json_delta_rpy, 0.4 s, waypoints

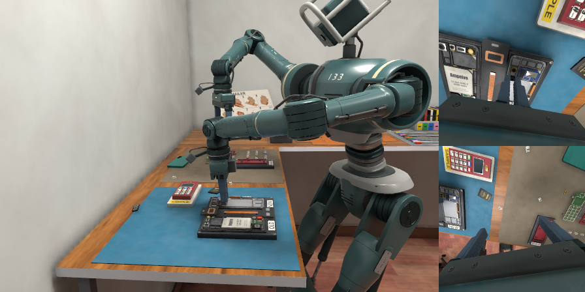R 363 -263 210, 1 0 -100, 0 -100 0, 110. L 459 10 48, -8 4 -100, -43 -90 0, 9. Base. Camera 756 898 429, -30 -92 -23, -95 32 -4

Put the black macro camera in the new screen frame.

{"right": {"position": {"x": 0.0, "y": 0.1, "z": 0.0}, "rotation": {"roll": -0.2, "pitch": 0.4, "yaw": 0.1}}, "left": {"position": {"x": 0.7, "y": 0.2, "z": -3.5}, "rotation": {"roll": -0.3, "pitch": -0.4, "yaw": 0.0}, "grip": 0.07}, "base": {"forward": 0.1, "left": -0.5, "turn_left": 0.0}}
